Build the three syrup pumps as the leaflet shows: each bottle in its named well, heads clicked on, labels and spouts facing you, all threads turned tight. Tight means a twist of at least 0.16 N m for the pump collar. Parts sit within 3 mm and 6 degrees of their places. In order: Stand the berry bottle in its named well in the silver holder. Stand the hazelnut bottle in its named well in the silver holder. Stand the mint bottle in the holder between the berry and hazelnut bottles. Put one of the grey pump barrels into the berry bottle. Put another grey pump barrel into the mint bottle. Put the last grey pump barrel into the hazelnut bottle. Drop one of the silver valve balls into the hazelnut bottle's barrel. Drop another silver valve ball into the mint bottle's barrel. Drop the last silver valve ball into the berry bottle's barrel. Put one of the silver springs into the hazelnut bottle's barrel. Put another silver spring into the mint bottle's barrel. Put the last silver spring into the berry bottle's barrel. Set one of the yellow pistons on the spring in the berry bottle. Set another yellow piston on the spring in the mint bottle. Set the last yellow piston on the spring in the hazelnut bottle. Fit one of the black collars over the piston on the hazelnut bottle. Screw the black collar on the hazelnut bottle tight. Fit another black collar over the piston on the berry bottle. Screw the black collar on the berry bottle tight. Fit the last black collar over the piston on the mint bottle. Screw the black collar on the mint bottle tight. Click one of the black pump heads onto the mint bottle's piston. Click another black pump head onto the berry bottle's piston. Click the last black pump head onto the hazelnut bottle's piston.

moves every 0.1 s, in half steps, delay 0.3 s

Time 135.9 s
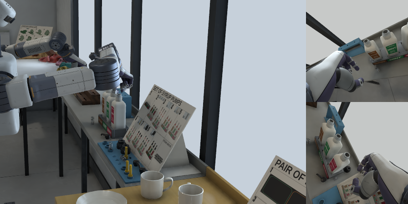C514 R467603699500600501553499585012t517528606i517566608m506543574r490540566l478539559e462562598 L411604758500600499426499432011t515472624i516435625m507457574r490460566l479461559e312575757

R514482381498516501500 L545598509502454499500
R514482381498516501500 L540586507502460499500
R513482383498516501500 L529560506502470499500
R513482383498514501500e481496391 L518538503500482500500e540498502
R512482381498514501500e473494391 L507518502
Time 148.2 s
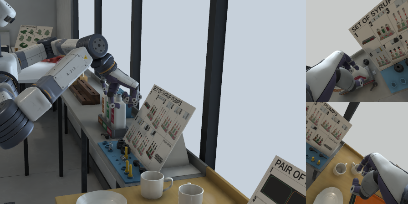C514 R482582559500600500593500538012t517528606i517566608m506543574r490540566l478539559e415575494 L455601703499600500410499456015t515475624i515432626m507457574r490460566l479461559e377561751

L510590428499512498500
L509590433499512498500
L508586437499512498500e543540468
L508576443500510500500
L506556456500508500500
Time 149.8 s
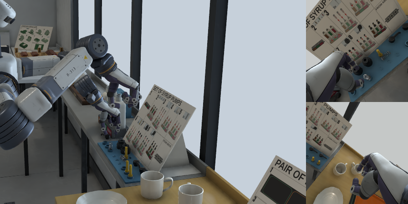C514 R482582559500600500593500538012t517528606i517566608m506543574r490540566l478539559e416576494 L460637665500600500402500479015t515475624i515432626m507457574r490460566l479461559e401577735

L500530500
L500524500
hold
hold
L500500500
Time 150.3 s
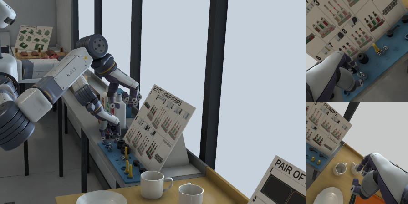C514 R482582559500600500593500538012t517528606i517566608m506543574r490540566l478539559e416576494 L460646665500600500402500480015t515475624i515432626m507457574r490460566l479461559e401582735

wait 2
Lt500495500i500506500
hold
Lt500495500i500507500
Lt500496500i500507500
Lt500496500i501507500
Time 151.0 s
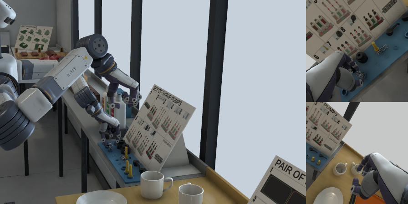C514 R482582559500600500593500538012t517528606i517566608m506543574r490540566l478539559e416576494 L460648665501600499402500480011t515472624i515435626m507457574r490460566l479461559e401583735

Lt500498500i501504499
Lt500495499i501506498
Lt501490497i501510496m500500497r500500497l500500498
Lt502486495i502514495
Lm500500497r500500497l501500497
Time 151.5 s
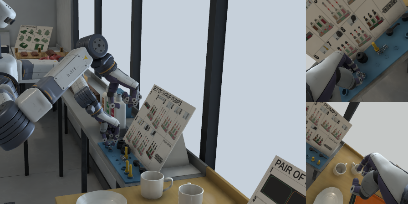C514 R482582559500600500593500538012t517528606i517566608m506543574r490540566l478539559e416576494 L460648665501600499402500480005t515469625i516441626m507457574r490460566l479461559e401583735

Lt501486496i502514495m500500497r500500497
Lm500500497r500500497l501500498
Lm500500497r500500497l500500498
hold
Lt502487496m500500497r500499497l500500498
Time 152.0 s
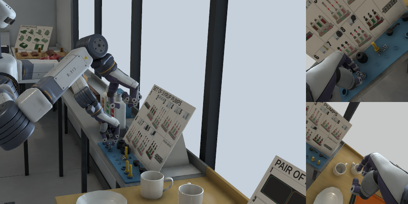C514 R482582559500600500593500538012t517528606i517566608m506543574r490540566l478539559e416576494 L460648665501600499402500480003t515468624i516442626m507456570r490460562l479461556e401583735

L500498500
L500484500m500500497r500499498l500499498
L501466502
L500442508m500499498r499499499
L499424517
L497410530m500499499r500499499l500499499e477444520
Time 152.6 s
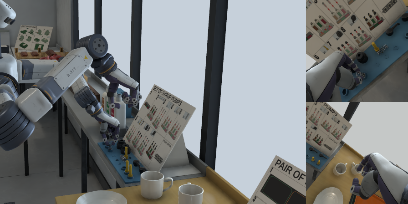C514 R482582559500600500593500538012t517528606i517566608m506543574r490540566l478539559e416576494 L460647665500600499402500480003t515468624i516442626m507456565r490459558l479460553e401583735

L498402540e465440529
L497398545e461442529
L497398545r499499499e458446527
L497398545
L497398547
